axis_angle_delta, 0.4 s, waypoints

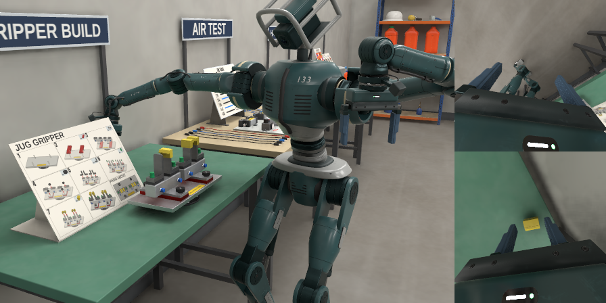R 285 -782 64, 25 0 -97, -8 -100 -2, 56. L 381 383 315, 0 0 -100, 71 -71 0, 110. Base. Camera 1418 766 578, -76 -60 -27, -62 79 0

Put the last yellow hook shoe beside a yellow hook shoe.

right position: -0.2 -0.1 -4.5; rotation: 0.11 0.95 -0.30 1.7
left position: 0.0 0.0 0.0
base: 0.0 0.0 0.0
